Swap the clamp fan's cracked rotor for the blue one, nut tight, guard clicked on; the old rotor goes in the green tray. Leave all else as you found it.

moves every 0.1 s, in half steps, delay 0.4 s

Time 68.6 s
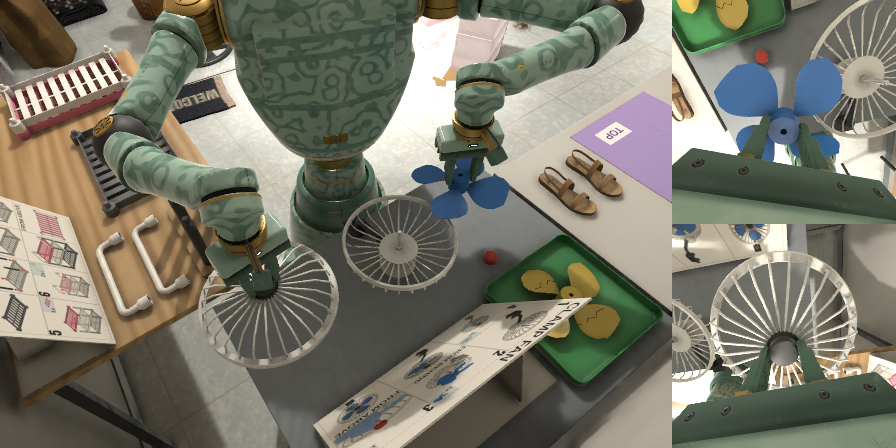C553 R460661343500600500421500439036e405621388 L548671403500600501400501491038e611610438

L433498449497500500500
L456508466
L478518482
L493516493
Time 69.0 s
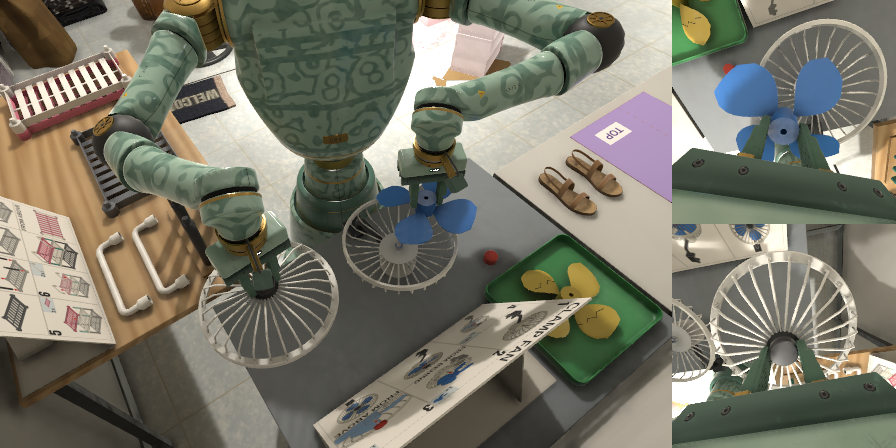C553 R460661343500600500421500438036e405621388 L529670389500600501400501491038e595609419

hold
hold
hold
hold
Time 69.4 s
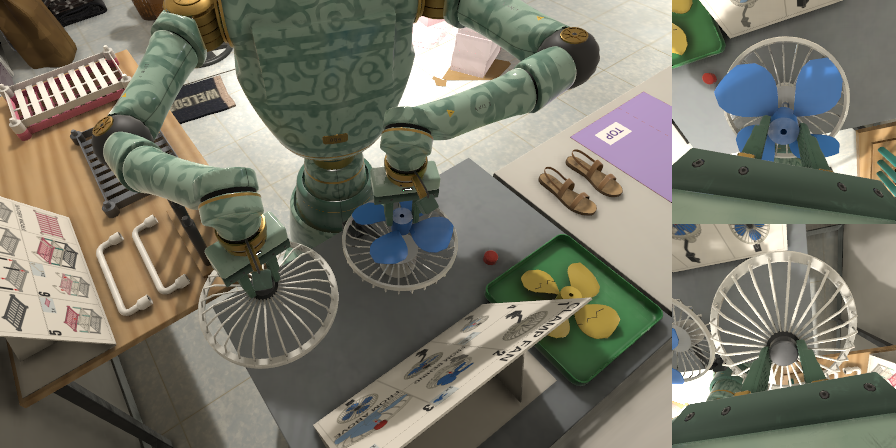C553 R460661343500600500421500438036e405621388 L519672381501600500400501491038e584610411

hold
hold
L502498501
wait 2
L500500503
hold
L499506502
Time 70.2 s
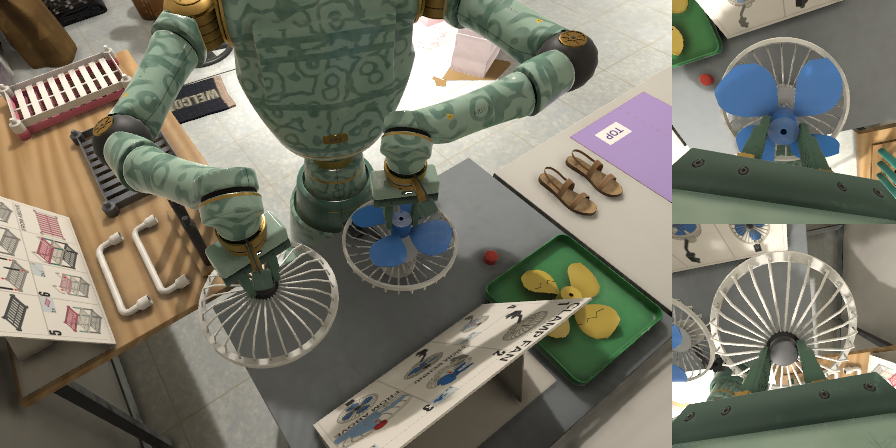C553 R460661343500600500421500438036e405621388 L519673380500600500400500491038e584611411

L499512502
L499514502
L499510502
L499506502
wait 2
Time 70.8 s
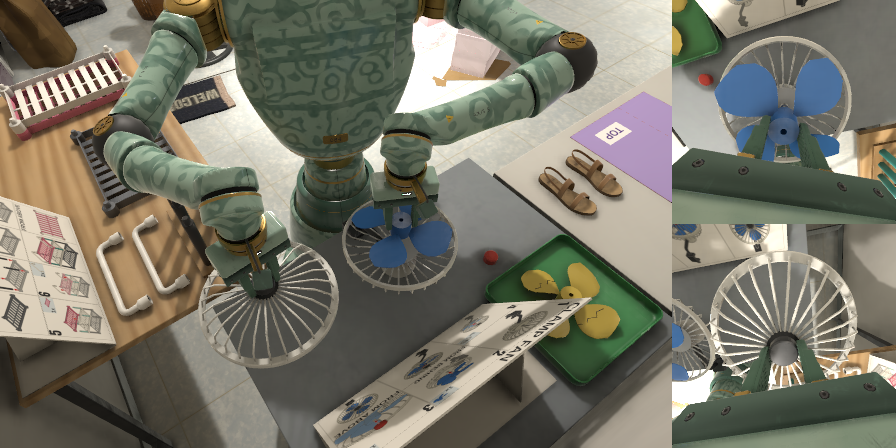C553 R460661343500600500421500438036e405621388 L519674380500600500400500491038e584612411

hold
L502516501
L502534501
L499542502e498536503
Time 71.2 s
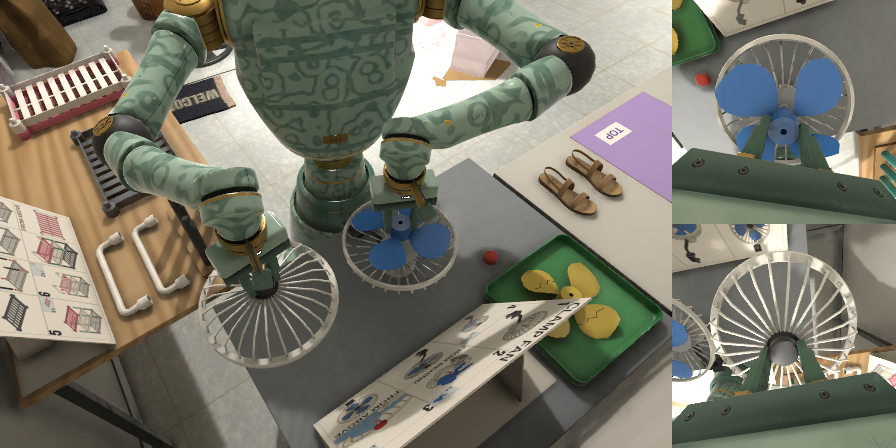C553 R460661343500600500421500438036e405621388 L518676380500600500400500491038e584613411

L500538503
L500528503
L499520502
hold
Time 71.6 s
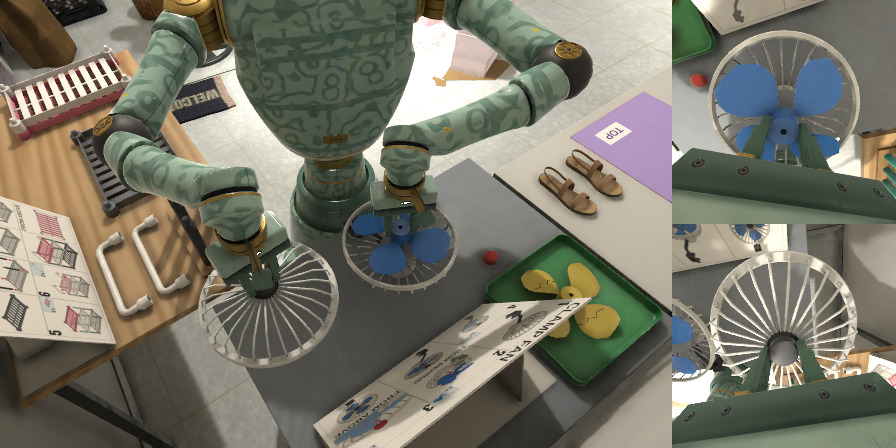C553 R460661343500600500421500438036e405621388 L518681380500600500400500491038e584615411

hold
hold
L500500500
hold
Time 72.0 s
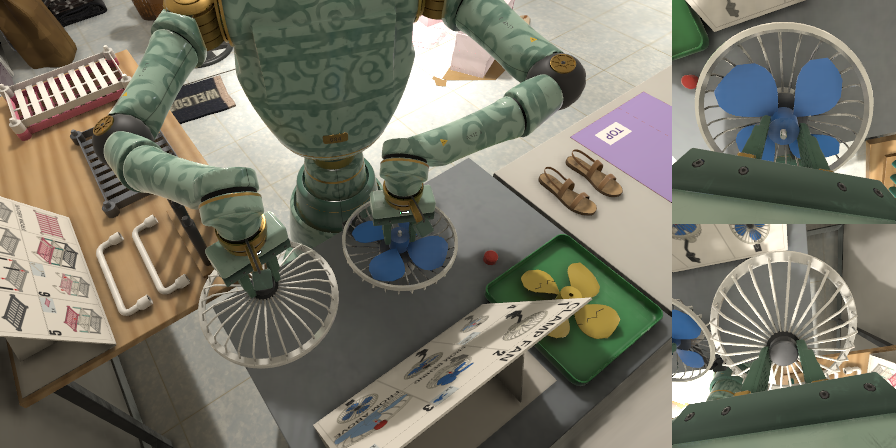C553 R460661343500600500421500438036e405621388 L518686380500600500400500491038e583621412

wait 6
L500500500500500500518
hold
hold
L499498502
L500494503
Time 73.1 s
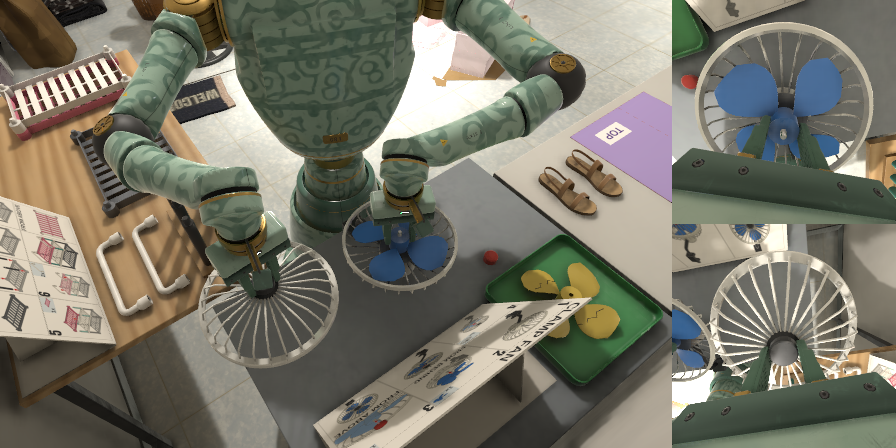C553 R460661343500600500421500438036e405621388 L518686380500600500400500491038e583621412

L500478503
L506462502
L525452503
L549454508
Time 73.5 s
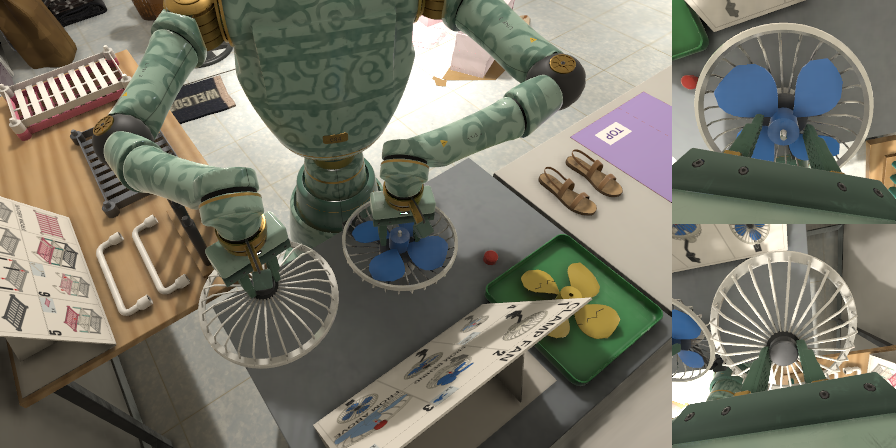C553 R460661343500600500421500438036e405621388 L518687380500600500400500491056e583621412

L575472512
L594490514
L601498514
L601500514
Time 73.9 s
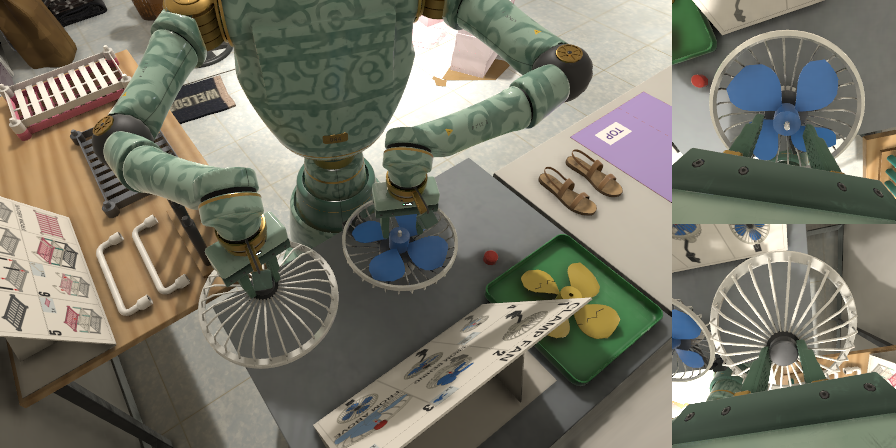C553 R459661343500600500421500438036e405621388 L521680381500600500400500491056e586616413

L603500515
L601502514
L598514514
L588534512
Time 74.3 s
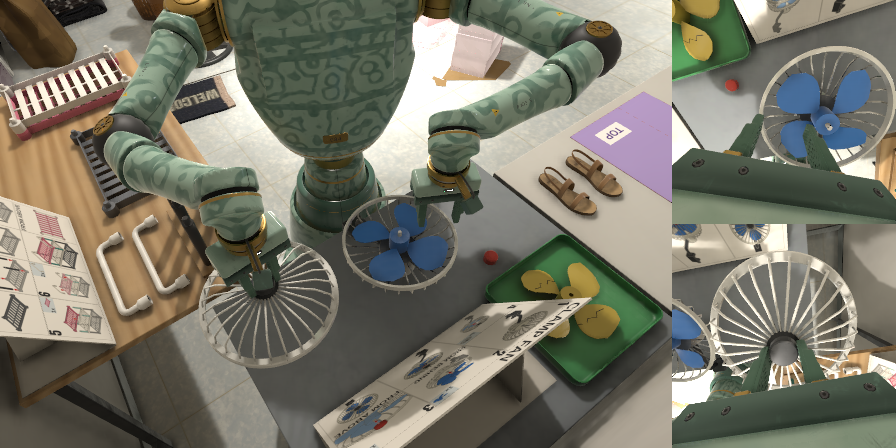C553 R460661343500600500421500438036e405621388 L539676383500600500400500491056e600614424

L563562508
L538584505500500500497
L515592503
L503586502
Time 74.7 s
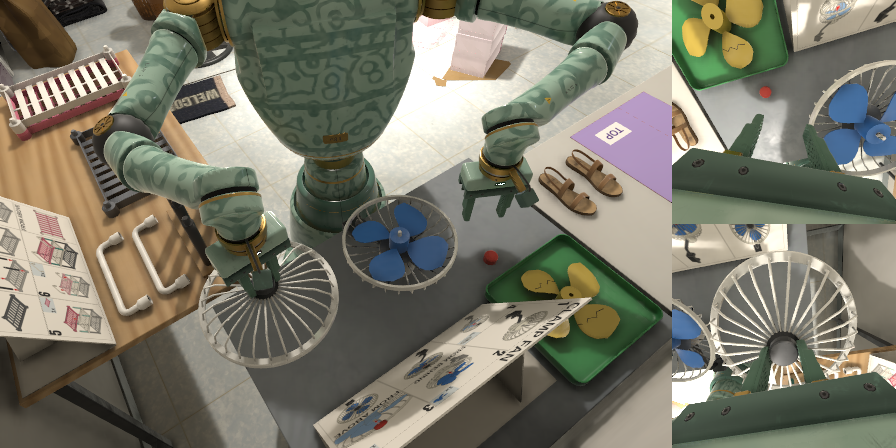C553 R460661343500600500421500438036e405621388 L561677386500600500400500491056e611614439

L499566502
L497542500
L497520500
hold
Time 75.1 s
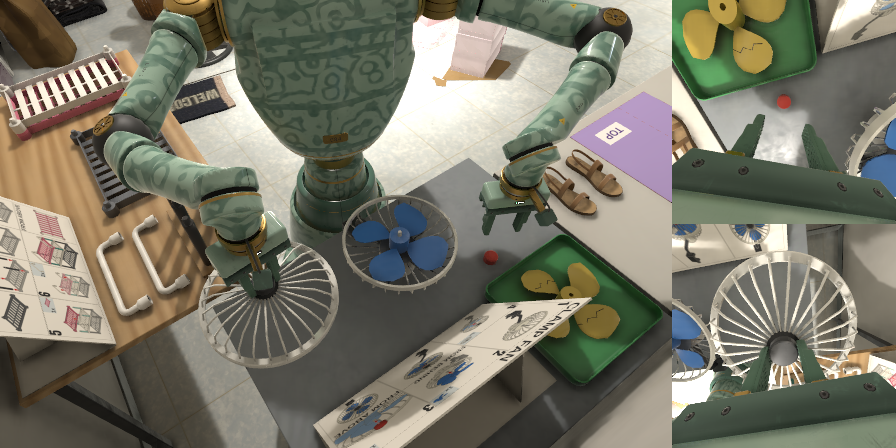C553 R460661343500600500421500439036e405621388 L571694387500600501400500491053e613621444

hold
hold
hold
hold
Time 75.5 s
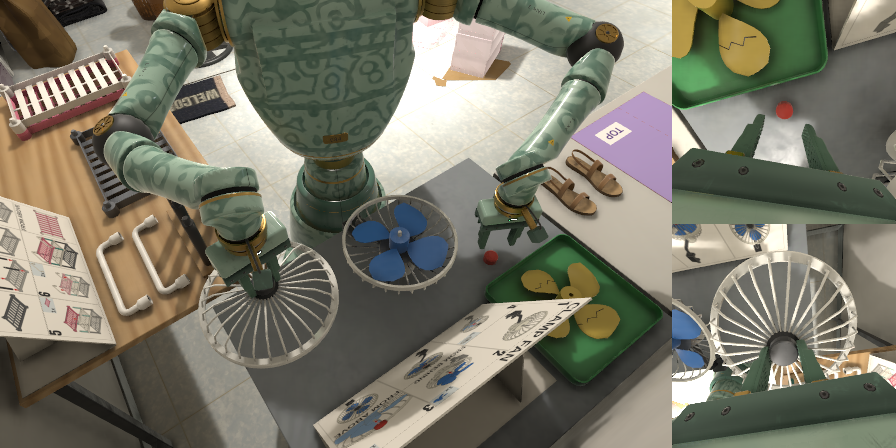C553 R460661343500600500421500438036e405621388 L571704387500600500400500491053e612626443

hold
L500518500500500500496
L500536497500500500492
L500546497
L501546498
L501542498
L500532500
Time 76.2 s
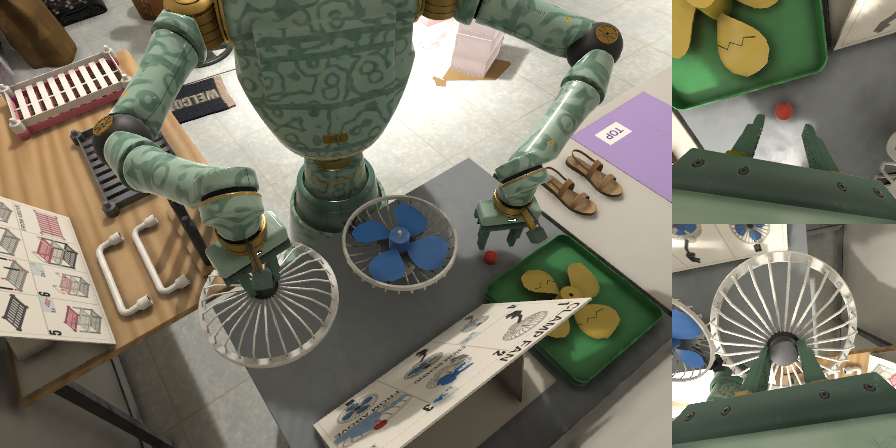C553 R460661343500600500421500438036e405621388 L571706387500600500400500491053e612627443

L499516502
L499504502
hold
hold
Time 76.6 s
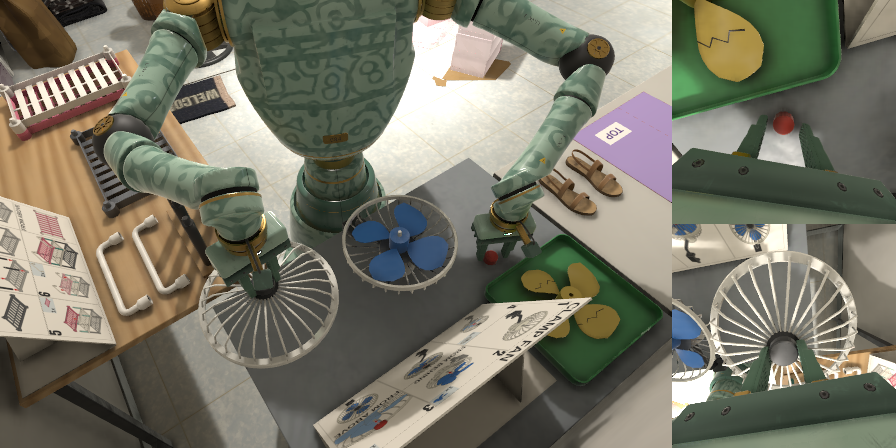C553 R460661343500600500421500438036e405621388 L571716386500600500400500491045e609632441

L500498500500500500460
L502498501500500500460
L500498500500500500472
hold
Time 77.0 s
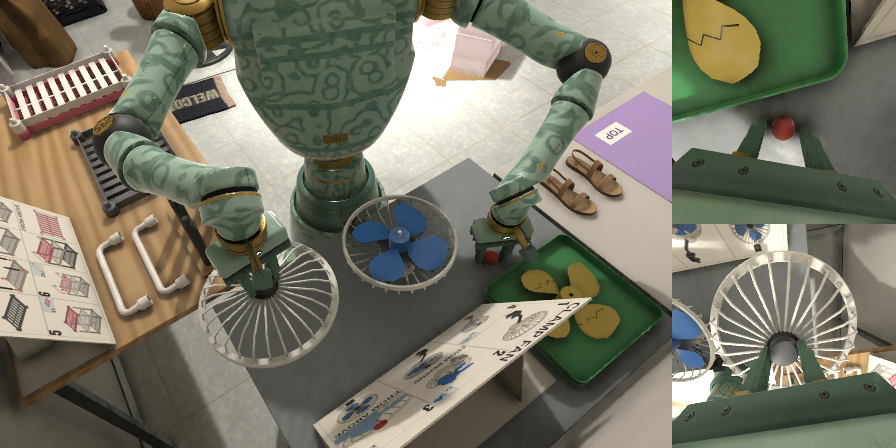C553 R460661343500600500421500438036e405621388 L571718386500600500400500491045e609633441

hold
hold
L500480503
L499456502
L500430500501498498500
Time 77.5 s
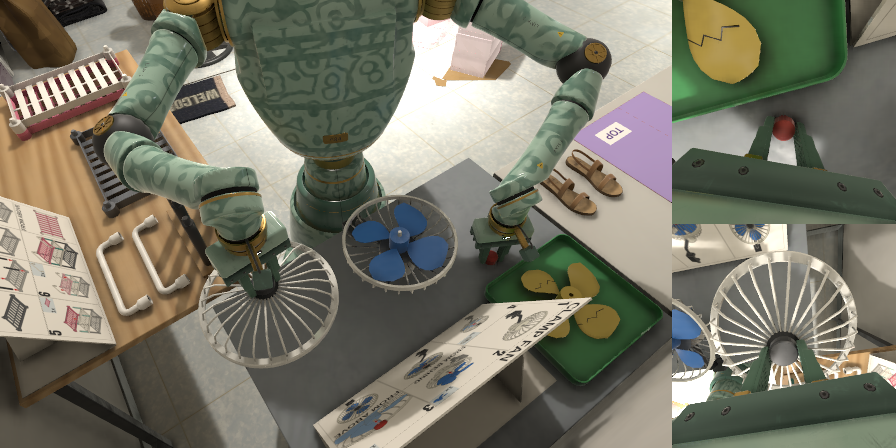C553 R460661343500600500421500438036e405621388 L571718386500600500400500491028e609633441

L500414500501494498500
L499416502500482500500
L499424502500470500500
L500428500501466498500
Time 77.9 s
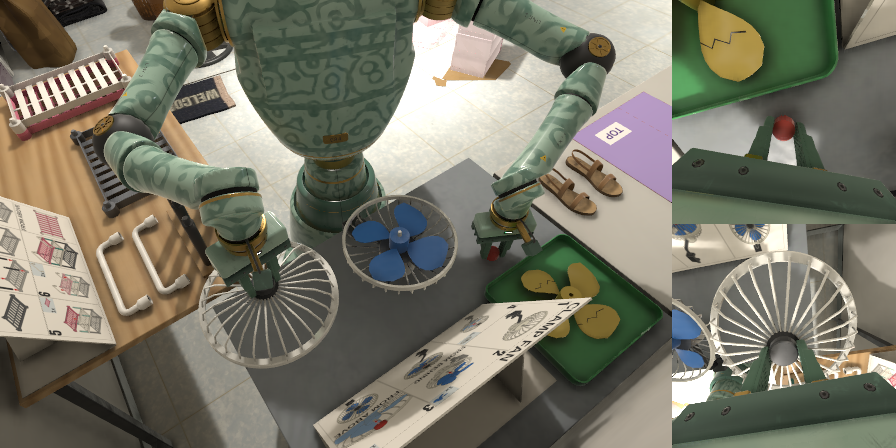C553 R460661343500600500421500438036e405621388 L571712386500600500400500491028e610631442

L500432500501464498500
L497432500500464500500
L493434500500464500500
L481444499502464501500
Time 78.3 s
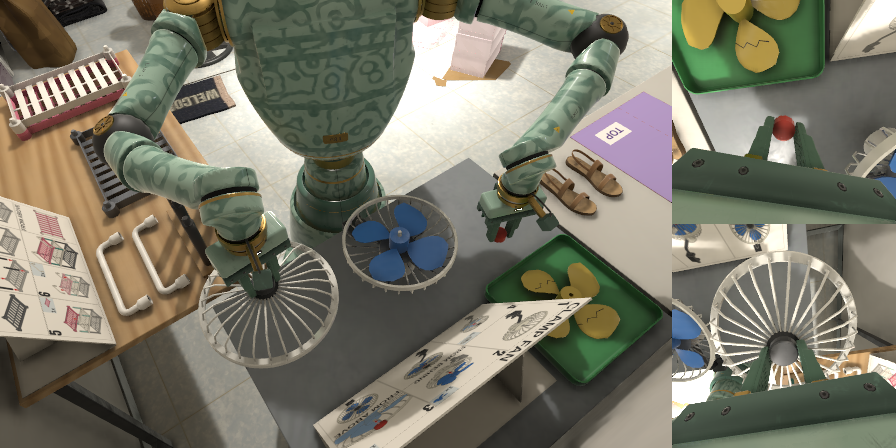C553 R460661343500600500421500439036e405621388 L571694386500600499403500475028e613623443

L466456495502466501500
L447470494500466500500
L429480493498466499500
L414490492500464500500
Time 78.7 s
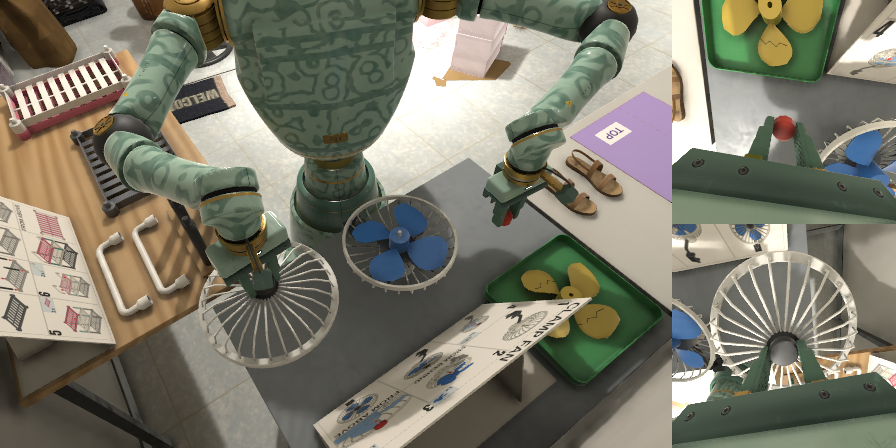C553 R460661343500600500421500438036e405621388 L570680386501600499413500450028e614616444

L407498492500464500500
L404500490500466500500
L404498490499466502500
L404498490499464502500
